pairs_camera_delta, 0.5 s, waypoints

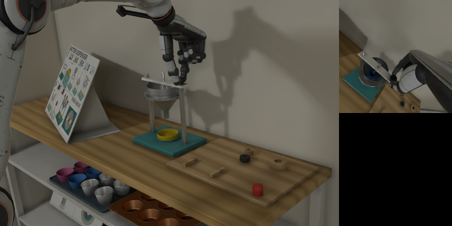R 32 -109 1237, 9 94 33, 60 -31 73, 10, tips 18 45 177, 26 88 178, 9 63 99, -14 59 89, -30 57 80. Camera 539, -8 -94 -33

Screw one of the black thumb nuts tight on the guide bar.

position x=-2 y=+0 z=+0 rotation rx=+0.0 ry=+0.0 rz=+0.1 grip=+9 thumb thumb_x=+0 thumb_y=-6 thumb_z=+0 index index_x=-1 index_y=+6 index_z=+0 middle middle_x=+0 middle_y=+0 middle_z=+0 ring ring_x=+0 ring_y=+0 ring_z=+0 little little_x=+0 little_y=+0 little_z=+0
